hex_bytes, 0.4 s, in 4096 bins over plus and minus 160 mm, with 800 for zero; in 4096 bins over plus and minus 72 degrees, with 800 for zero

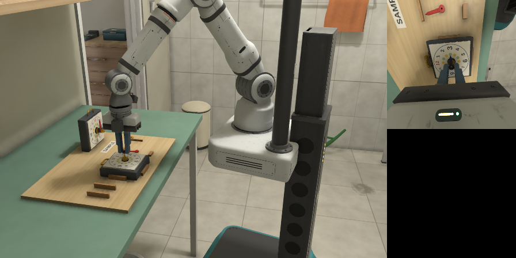R -229 538 1098, 0 100 -1, 97 0 -23, 14. Camera 626, 0 39 92, 100 1 0

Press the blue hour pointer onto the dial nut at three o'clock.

8027F9898801801939FFF
